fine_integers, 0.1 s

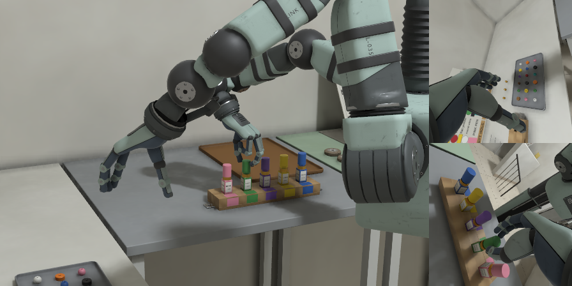R 476 -339 906, 0 -1 -100, -97 25 -1, 27, tips 12 20 104, 20 59 105, 5 59 105, -8 34 55. L 433 288 1053, 0 0 -100, -100 0 0, 81, tips 13 10 103, 18 -89 104, 3 -89 105, -11 -90 102. Base. Camera -79 1223 1444, 36 -89 -29, -92 -38 0
47643,-33894,90619,19281,-24787,120,2665,1242,1971,10412,1967,5916,10476,548,5877,10511,-816,3382,5519,43292,28776,105344,22205,-22209,-22,8060,1260,1028,10332,1775,-8899,10427,337,-8949,10526,-1056,-9013,10209,0,0,0

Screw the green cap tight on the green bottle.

47655,-33939,89741,19318,-24784,92,2401,1242,2221,10412,1966,5758,10474,548,5527,10511,-814,3371,5487,43322,28781,105326,22205,-22209,-6,8060,1260,1028,10332,1775,-8899,10427,337,-8949,10526,-1056,-9013,10209,-3,23,0
